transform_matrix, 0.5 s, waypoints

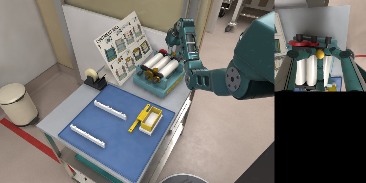R 644 -148 159, 9 -12 -99, -99 -7 -8, 24, tips 0 -22 150, 18 10 151, -16 9 150. Base. Camera -151 412 825, 64 -27 -72, -39 -92 0
matrix: 0.058 -0.994 0.089 0.644 -0.991 -0.068 -0.117 -0.148 0.122 -0.081 -0.989 0.159; gripper: 0.024; thumb: 0.000 -0.022 0.150; index: 0.018 0.010 0.151; middle: -0.016 0.009 0.150
base: 0.000 0.000 0.000

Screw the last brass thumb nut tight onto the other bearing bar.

matrix: 0.726 -0.682 0.082 0.643 -0.672 -0.730 -0.122 -0.149 0.143 0.034 -0.989 0.158; gripper: 0.009; thumb: 0.000 -0.021 0.149; index: 0.016 0.009 0.150; middle: -0.014 0.008 0.150
base: 0.000 0.000 -0.001
